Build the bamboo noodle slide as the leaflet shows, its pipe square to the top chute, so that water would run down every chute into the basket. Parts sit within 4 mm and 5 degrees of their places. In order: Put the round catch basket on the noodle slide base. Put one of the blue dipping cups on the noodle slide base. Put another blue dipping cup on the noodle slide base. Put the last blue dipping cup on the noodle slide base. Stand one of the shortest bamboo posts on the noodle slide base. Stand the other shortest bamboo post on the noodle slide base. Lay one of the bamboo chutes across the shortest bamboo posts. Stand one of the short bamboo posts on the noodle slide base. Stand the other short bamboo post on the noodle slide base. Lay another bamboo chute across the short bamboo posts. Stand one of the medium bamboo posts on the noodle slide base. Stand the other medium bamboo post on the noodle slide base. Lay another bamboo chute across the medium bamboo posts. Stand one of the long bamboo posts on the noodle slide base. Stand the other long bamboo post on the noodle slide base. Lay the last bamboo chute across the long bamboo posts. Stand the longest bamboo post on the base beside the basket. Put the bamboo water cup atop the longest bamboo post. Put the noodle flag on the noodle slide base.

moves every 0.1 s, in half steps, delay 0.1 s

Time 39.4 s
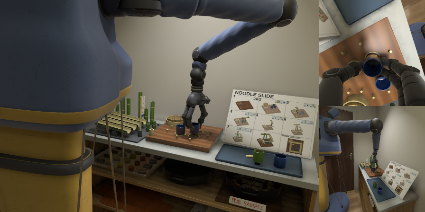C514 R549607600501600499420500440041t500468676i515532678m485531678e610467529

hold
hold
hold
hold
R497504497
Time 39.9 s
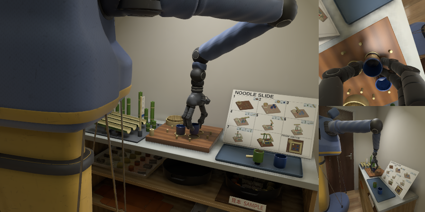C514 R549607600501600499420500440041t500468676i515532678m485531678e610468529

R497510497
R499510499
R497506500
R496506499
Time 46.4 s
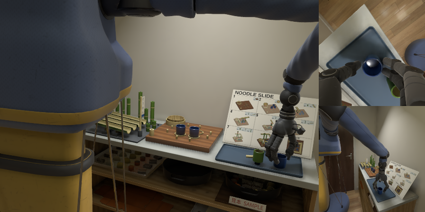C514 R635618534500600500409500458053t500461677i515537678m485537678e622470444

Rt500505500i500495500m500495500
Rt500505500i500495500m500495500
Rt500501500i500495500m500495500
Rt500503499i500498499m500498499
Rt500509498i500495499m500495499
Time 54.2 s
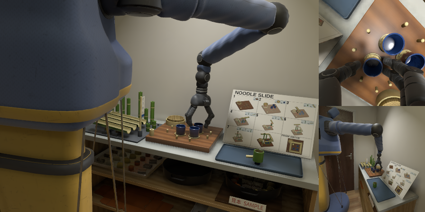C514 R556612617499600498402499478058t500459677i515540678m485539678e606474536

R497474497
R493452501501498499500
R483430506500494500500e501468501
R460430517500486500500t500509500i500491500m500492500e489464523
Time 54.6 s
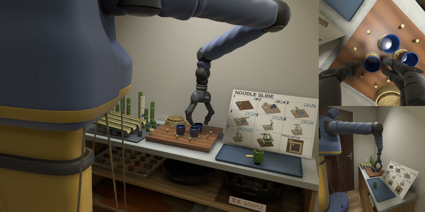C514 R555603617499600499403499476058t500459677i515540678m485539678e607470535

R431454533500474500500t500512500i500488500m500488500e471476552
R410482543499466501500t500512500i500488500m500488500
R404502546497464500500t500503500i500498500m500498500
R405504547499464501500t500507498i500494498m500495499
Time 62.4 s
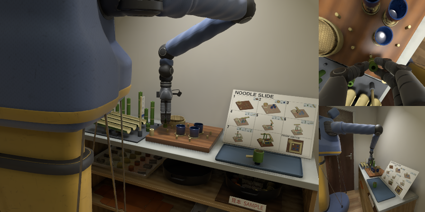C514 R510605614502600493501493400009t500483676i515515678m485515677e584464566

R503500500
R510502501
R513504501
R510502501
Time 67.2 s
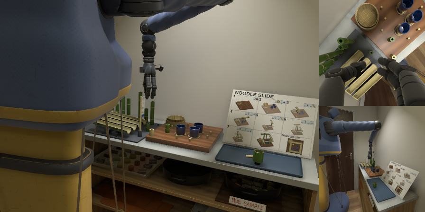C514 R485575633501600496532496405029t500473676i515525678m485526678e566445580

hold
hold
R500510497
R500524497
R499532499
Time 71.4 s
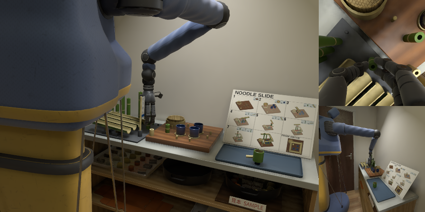C514 R486612633501600497532496405010t500482676i515515677m485515678e562468585

R497486497
hold
hold
Rt500509497i500493498m500493497
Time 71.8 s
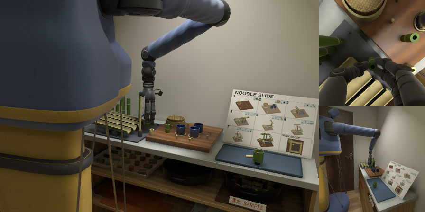C514 R486610632501600496532496405010t500482676i515515677m485515678e562467585

R499496499t500511496i500492498m500491497
R504482499t500518492i500486495m500485494
R514468497500498500500t500521490i500484493m500483493
R540462494499496501500t500521490i500483493m500482493
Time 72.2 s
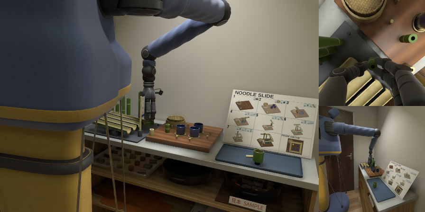C514 R487607632501600496533496406009t500483675i515514677m485514677e564465583

R566466490497494503500e551470463
R590470488497492503500e562470452
R596472488497490503500e558476450
R592478487496490501500e558482450
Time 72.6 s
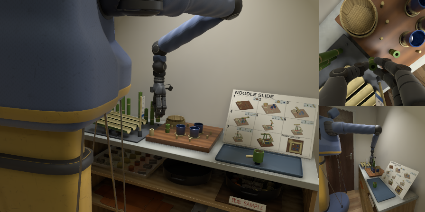C514 R505601630499600495538495408009t500483675i515514677m485514678e576458574

R581484490499492501500e545486457
R549500493e524500476
R520516494499498499500
R504518499t500520491i500485494m500483493
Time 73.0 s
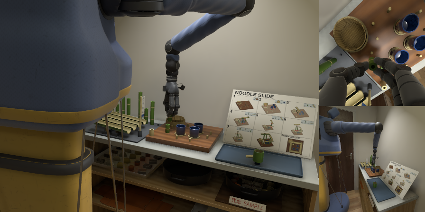C514 R517601629499600494542495409009t500483675i515514677m485514678e582457568

R499510501
R497506500
R497504497
hold
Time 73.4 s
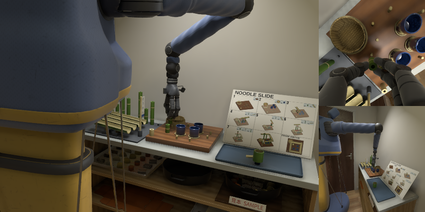C514 R517603629499600493542494409009t500483675i515514677m485514678e582459568

hold
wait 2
R503500503
R510504507
R510504507
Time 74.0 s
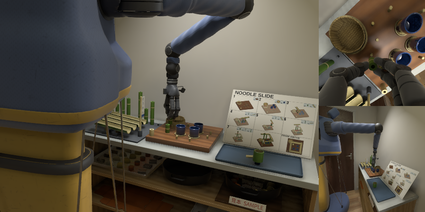C514 R518604629499600493542494409009t500483675i515514677m485514678e582459568

R509502506
R506502503
R501500501
R500502500
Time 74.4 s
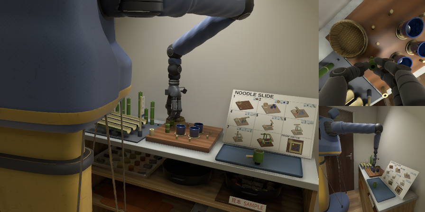C514 R520605631499600493542494409009t500483675i515514677m485514678e582460568

R497504500
R499506499
R499506499
R499510499
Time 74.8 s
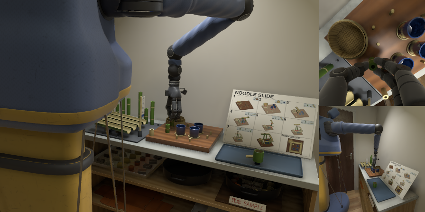C514 R520607631499600493542494409009t500483675i515514677m485514678e582461568

R496514499
R497518497
R497516497
R499508499
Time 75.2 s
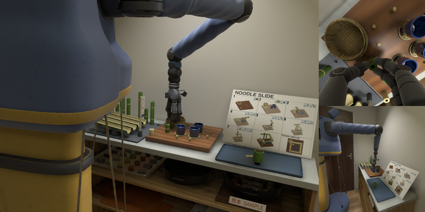C514 R520611631499600493542494409009t500483675i515514677m485514678e581464569

R497500500
hold
hold
Rt500515494i500489496m500487494
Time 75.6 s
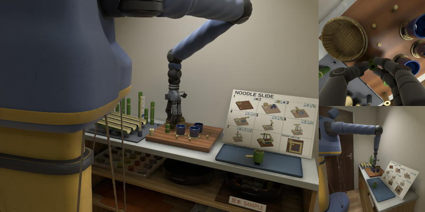C514 R520611631499600493542494409009t500483675i515514677m485514678e581464569

Rt500505498i500496499m500495498
Rt500499500i500501500m500501500
Rt500498500i500502500m500502500
Rt500497500i500503500m500503500
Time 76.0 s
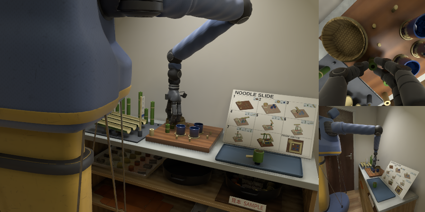C514 R520611631499600493542494409012t500481676i515516678m485516678e581464569

Rt500496500i500504500m500504500
Rt500494500i500509500m500509500
Rt500496500i500507500m500507500
hold
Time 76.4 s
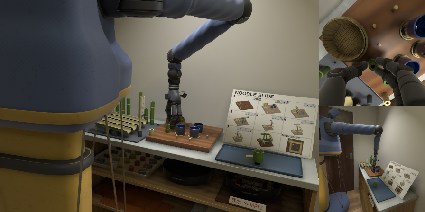C514 R520611631499600493542494409024t500476676i515522678m485522678e581464569

Rm500501500
R499496499
R499482499
R497462497
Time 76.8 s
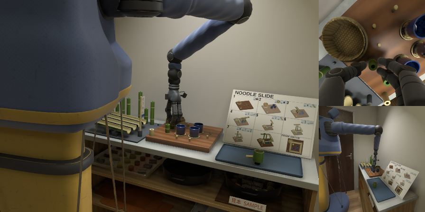C514 R520610631499600493542494409027t500475676i515525678m485524678e581463569

R497434497e508460491
R497412497t500503500i500496500m500496500e508448489
R497396500i500495500e508442486
R496394496t500504501m500496500e508442483
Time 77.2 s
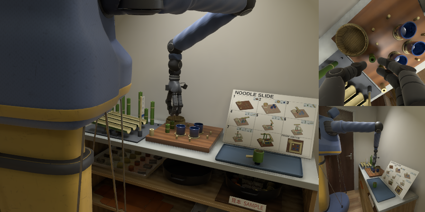C514 R520594631499600494542495409023t500477676i515522678m485522678e584453566

R493388499500502500500t500501500i500499500m500499500
R483394494500504500500t500508497i500494498m500493498
R460404489501512501500t500503499i500498499m500498499
R436422482504520501500t500508498i500494498m500494498
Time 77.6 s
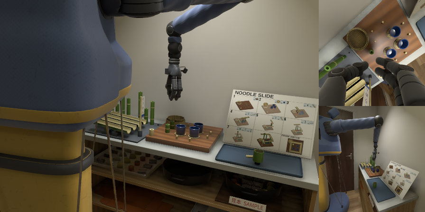C514 R516571630498600496538497408012t500482675i515517677m485517677e586441562

R415448475507526504500t500496502i500502501m500503501e494486503
R399470471510528504500t500501500i500498500m500499500e487498513
R397486468510530504500t500496502i500503502m500503502e483508520
R394492468510532504500i500502501e475512528
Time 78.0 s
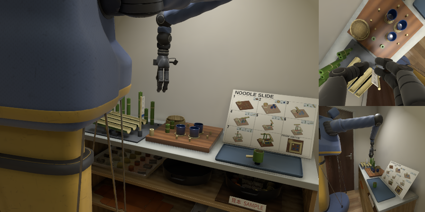C514 R497564625496600503518504402012t500482676i515517677m485517677e583438564

R394492468510532504500e469512534
R394492468510532504500e461512540
R392492467511532503500t500499500e451508547
R392492467511532503500e437500553
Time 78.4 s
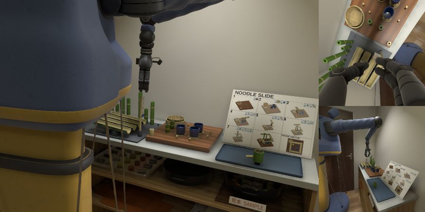C514 R475563618496599513494512401016t500480677i515519678m485519678e573439574

R394494468511532500500
R394494468511530500500
R395502469511530500500
R402518471510530499500e384502566
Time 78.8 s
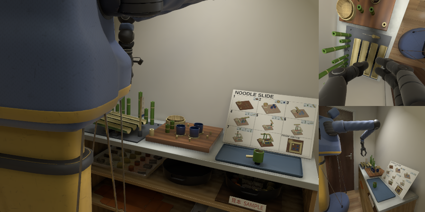C514 R452562612500598522471521406017t500480677i515519678m485519678e552439588

R418542475508524500500e380488556
R439562482507518499500e398508546
R465578487504510499500e439544533
R487586493501504501500e479566518
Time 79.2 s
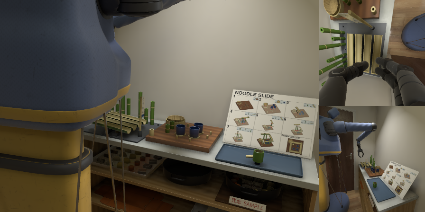C514 R439575608504596526459526412017t500480677i515519678m485519678e529441599

R499588496
R500588497
R497586497e509598506
R496580499
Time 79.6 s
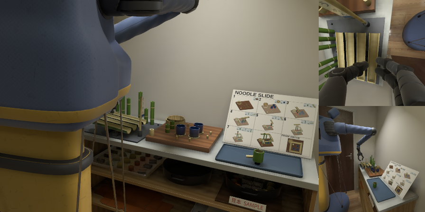C514 R439594608503596526458525413017t500480677i515519678m485519678e528458601

R497562497
R499542499
R497524497
R499512499
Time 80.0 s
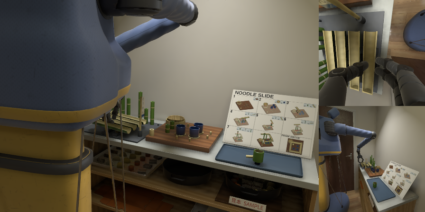C514 R439605608503596526458525413017t500480677i515519678m485519678e529468601

R499506499
R499504499
hold
hold
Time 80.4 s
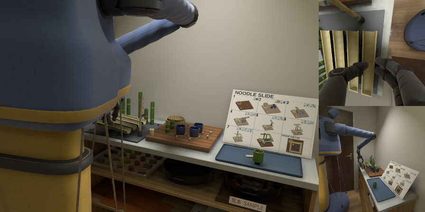C514 R439606608503596526458525413017t500480677i515519678m485519678e529469601

R497498497
hold
R497500497
R497508497
R497518497
R499528499
R497532500
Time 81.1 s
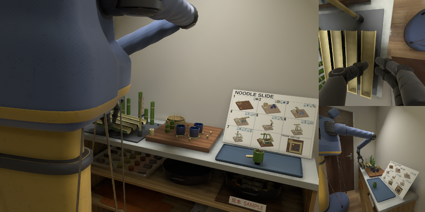C514 R439609608503596526458525413017t500480677i515519678m485519678e529473601

R497526500
R497516497
R497506497
hold
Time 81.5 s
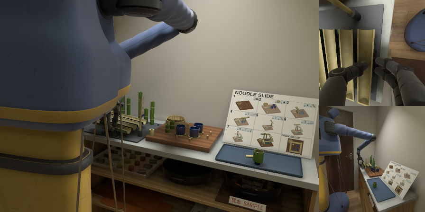C514 R439615608503596526458525413017t500480677i515519678m485519678e528476601

hold
R499498499t500504500i500496500m500495500
Rt500505500i500495500m500494500
Rt500505500i500495500m500494500
Rt500505500i500495500m500494500
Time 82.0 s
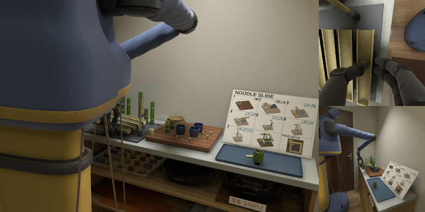C514 R439615608503596526458525413009t500483677i515515678m485515678e528477601

Rt500505500i500495500m500494500
Rt500505500i500495500m500494500
Rt500499500i500495500m500499499
Rt500505497i500496498m500495497
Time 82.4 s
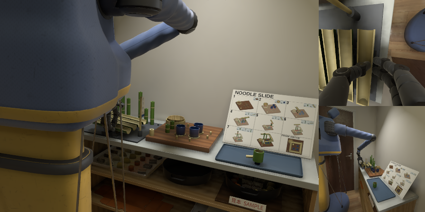C514 R439615608503596526458525413001t500487677i515511679m485511679e528476601

Rt500511495i500493496m500491496
Rt500516493i500491495m500488495
R499496499
R499490499i500490496e497488500
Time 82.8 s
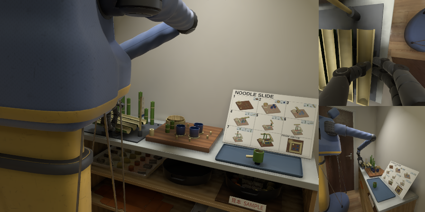C514 R439615608503596526458525413000t500488676i515510678m485510678e529476601

R499482499e500484500
R496474499
R497472497
R499474499
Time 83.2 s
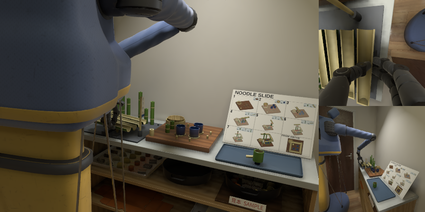C514 R439611608503596526458525413000t500488676i515510678m485510678e528472601

R497478500
R497486500
hold
hold
